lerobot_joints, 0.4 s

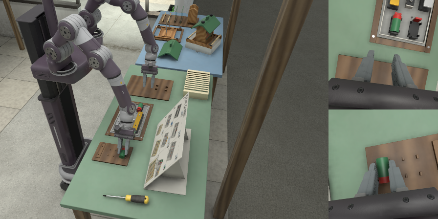R joints 13 40 81 39 -72 34 -36, 401 -387 34, 0 -54 -84, -100 0 0, 25. L joints -3 31 59 71 -123 -31 -139, 427 78 113, 1 -42 -91, -100 -1 0, 38. Torso joints 882. Base. Camera 701 -1195 1074, -10 74 -66, 98 17 5
{"right_j1.pos": 12.7, "right_j2.pos": 40.2, "right_j3.pos": 80.9, "right_j4.pos": 38.6, "right_j5.pos": -71.9, "right_j6.pos": 33.9, "right_j7.pos": -36.4, "right_grip.pos": 26, "left_j1.pos": -2.5, "left_j2.pos": 30.6, "left_j3.pos": 58.6, "left_j4.pos": 71.1, "left_j5.pos": -123.4, "left_j6.pos": -30.5, "left_j7.pos": -139.1, "left_grip.pos": 40, "t1.pos": 881.8, "forward.pos": 0.0, "left.pos": 0.0, "turn_left.pos": 0.0}

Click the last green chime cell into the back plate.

{"right_j1.pos": 12.7, "right_j2.pos": 38.9, "right_j3.pos": 81.2, "right_j4.pos": 39.5, "right_j5.pos": -71.6, "right_j6.pos": 34.0, "right_j7.pos": -36.7, "right_grip.pos": 17, "left_j1.pos": -2.5, "left_j2.pos": 30.5, "left_j3.pos": 58.7, "left_j4.pos": 71.1, "left_j5.pos": -123.4, "left_j6.pos": -30.5, "left_j7.pos": -139.2, "left_grip.pos": 40, "t1.pos": 881.8, "forward.pos": 0.0, "left.pos": 0.1, "turn_left.pos": 0.0}
